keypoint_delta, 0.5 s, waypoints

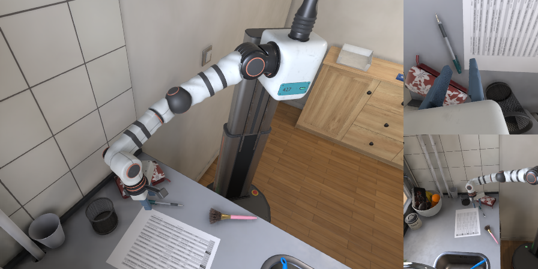R -127 739 416, 21 98 -2, -9 0 -100, 44. Camera 1700, 5 69 72, 100 -7 0

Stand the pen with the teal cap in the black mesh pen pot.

R498522526498500486500500512
